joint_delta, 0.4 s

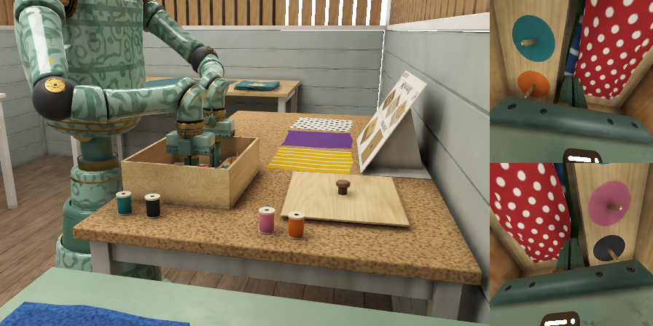R joints 32 38 -48 99 81 -111 -12, 414 -235 841, 1 1 -100, 100 1 1, 2. L joints 59 -2 -85 69 85 -99 12, 414 -57 840, 0 0 -100, -100 0 0, 2. Torso joints 403. Base. Camera 797 -1220 1202, -23 93 -29, 97 24 0

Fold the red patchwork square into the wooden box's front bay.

R501500497503498496505515 L499500500501499500506510 B500500500
